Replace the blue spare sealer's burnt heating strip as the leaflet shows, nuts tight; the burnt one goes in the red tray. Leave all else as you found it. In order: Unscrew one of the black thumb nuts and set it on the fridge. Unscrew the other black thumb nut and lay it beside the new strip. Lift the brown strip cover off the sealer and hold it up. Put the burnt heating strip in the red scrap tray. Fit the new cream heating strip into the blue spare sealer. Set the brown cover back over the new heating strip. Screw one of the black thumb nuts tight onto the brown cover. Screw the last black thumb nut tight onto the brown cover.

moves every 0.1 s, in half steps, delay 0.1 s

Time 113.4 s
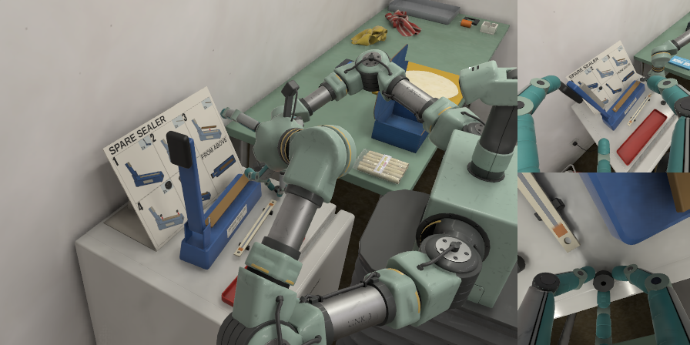C537 R530734551500600500489500599027t500478646i518511646m481511646e590644571 L506625446462545581581474553117t500567647i557467647m443467647e510647353

R504388505496508511500t500484500i514508500m486508500 L521612537479476434500t500494500i490505500m510505500
R508388511492514523500i512507500 L521612537479474434500t500493500i490505500m510505500
R508402518486520533500t500493500 L521612537476472436500t500492500i490506500m510506500
R510426524482524540500 L520612538475470438500t500491500i490506500m510506500
R509442525480526544500e571512532 L520614543471468441500t500491500i496503500m504503500e473538574
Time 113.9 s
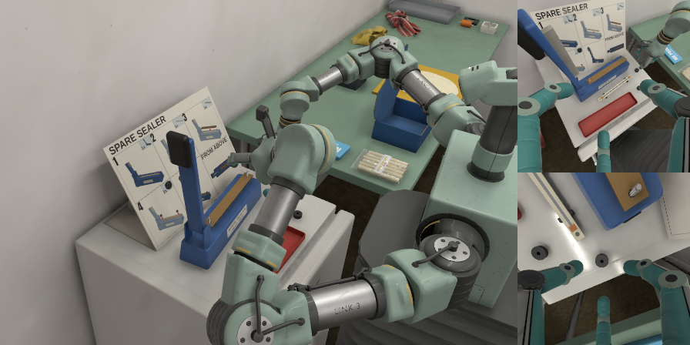C537 R530715552487599496496504600061t500461646i533519647m467519646e604635577 L511650453478571566551450570084t500556647i541476647m459476647e504652364

R509454525478526545500e603528541 L517612548469466444500t500491500i496503500m504503500
R509460525475526546500e603536536 L516612554466466449500t500490500i497502500m503502500
R510466524473526545500 L515612563462466456500t500499499i496502499m504502499
R510468524473524545500 L516610575459466462500t500495499i490505498m510505498
R510468524471524544500 L515604588457468470500t500498500i499500500m501500500
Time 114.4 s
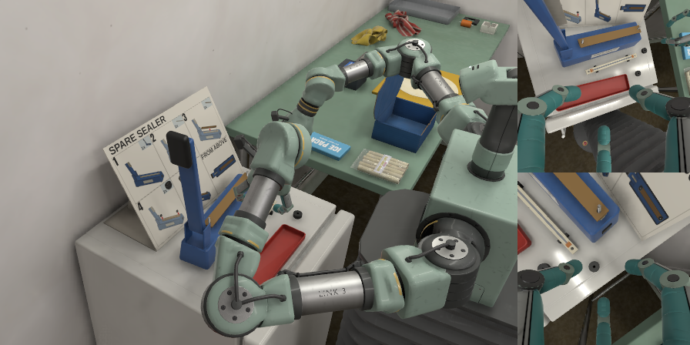C537 R530707557461591487509518598062t500461646i534519647m466520646e620639582 L514671462493588548519454587067t500544647i535480647m465480647e500657378

R508470523470522543500 L513600601455472478500t500494499i496502499m504502499
R507470524467522543500 L507592611455476487500t500498500i504498501m496498501
R505472523469520540500 L503586618456480492500t500498500
R506478517476514530500 L493578621461484497500
L483570626466486500500
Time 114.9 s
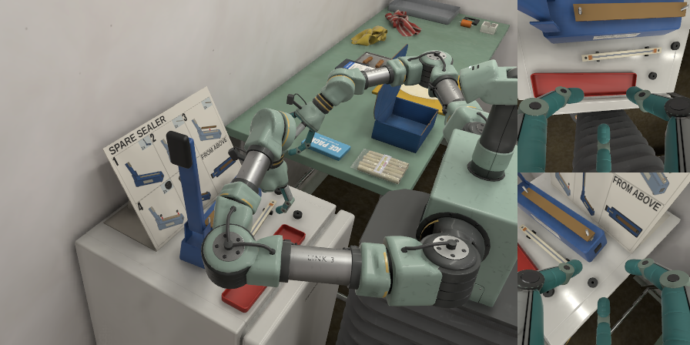C537 R531701561434573479516540590062t500461646i534519647m466520646e638648585 L516691481501598519496481598062t500541646i533481646m467481646e499658406

L467560626475490500500e542496656
R500496496498502504500 L453550623483494502500
R500496496 L439540615
L433534600496500503500
L433528577
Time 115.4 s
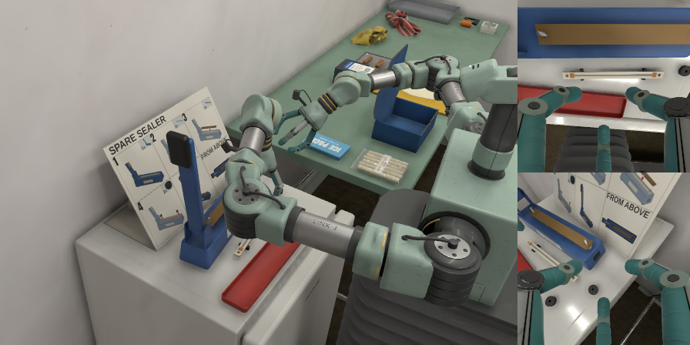C537 R531700563428566478515547587062t500461646i534519647m466520646e642650585 L510703505501600501490500599063t500540646i534480647m466480647e507656435

L438522550501500503500
L456512526
hold
hold
hold
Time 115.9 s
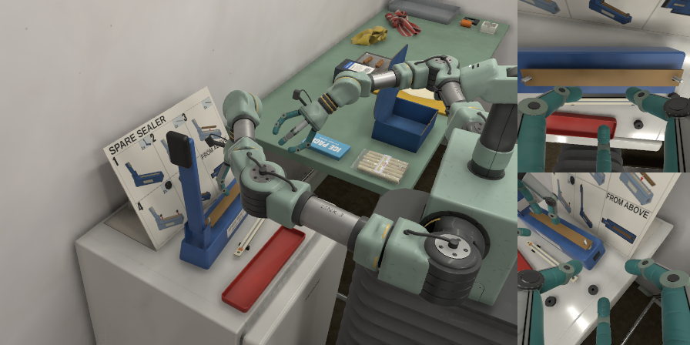C537 R531700563428566478516547587062t500461646i534519647m466520646e643650585 L499707516501600500489500599063t500540646i534480647m466480647e513655447

hold
hold
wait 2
R499498493 L503496495
R500498491
hold
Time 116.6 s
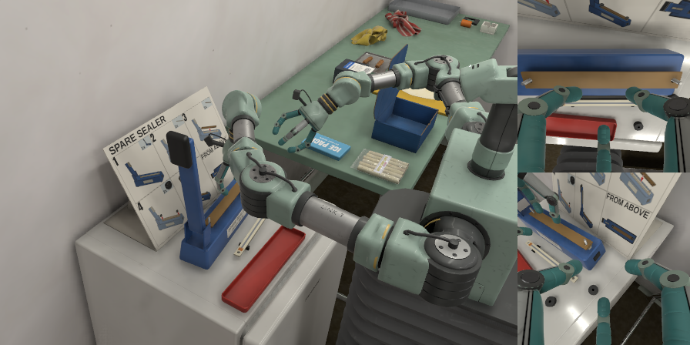C537 R531700563428566478515547587062t500461646i534519647m466520646e642650585 L499707516500600500490500599063t500540646i534480647m466480647e513655446

L503496495
hold
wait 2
L482512504
L465526510
L457542513
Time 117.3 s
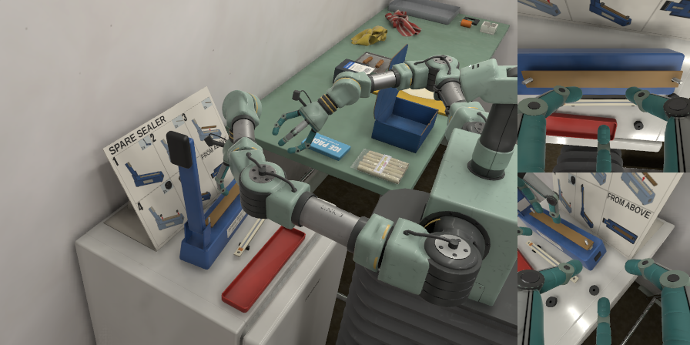C537 R531700562428566478515547587062t500461646i534519647m466520646e642650585 L499707516500600500490500599063t500540646i534480647m466480647e513655446

L462548511
L477546505
L488540500
L500526496
L507514492
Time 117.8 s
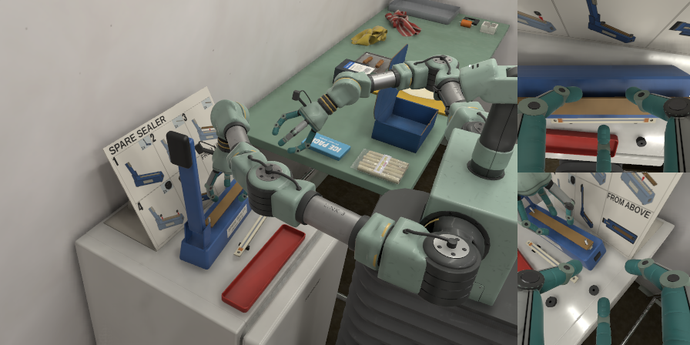C537 R531700562428566478516547587062t500461646i534519647m466520646e642650585 L492717519500600500490500599063t500540646i534480647m466480647e517660452

L508504493
hold
hold
hold
Lt500496500i497502500m508505500
Lm505503502
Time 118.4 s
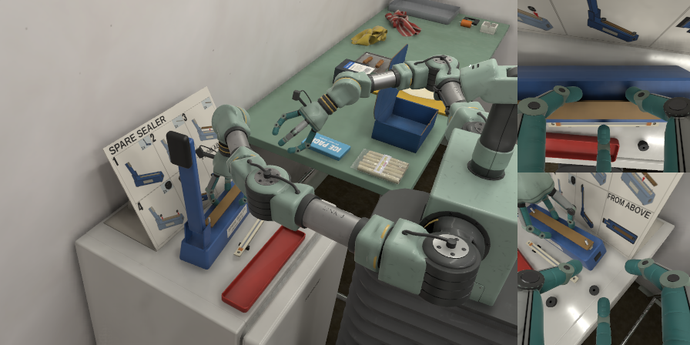C537 R531700562428566478515547587062t500461646i534519647m466520646e642650585 L493718518500600500490500599063t500540646i534480647m466480647e516660451

Lm505503502
Lm506503502
Lm506503501
Lm507504500
Lm508505499
